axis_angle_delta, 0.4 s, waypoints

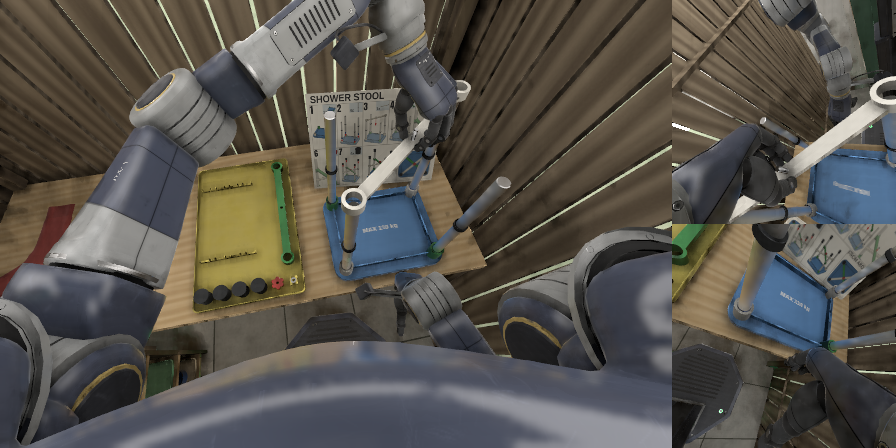R 167 -170 926, -40 2 -92, 88 -26 -39, 96, tips 15 -12 123, 21 106 124, 4 106 125, -13 107 122, -28 104 102. L 418 -184 1216, 5 -6 -100, 72 69 0, 19, tips 15 -29 124, 22 -62 126, 4 -63 125, -12 -60 121, -28 -58 109. Base. Head -6 64. Camera 94 -8 1566, 43 -5 -90, -11 -99 0

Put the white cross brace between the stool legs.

right position: 0.0 0.0 0.0
left position: 0.1 -0.1 -1.5; rotation: -0.78 -0.63 0.00 0.6; gripper: 0.4; thumb: 0.1 -1.5 -0.4; index: -0.1 0.9 -0.3; middle: 0.0 0.7 -0.3; ring: 0.0 0.0 0.0
head: 0.1 -0.2
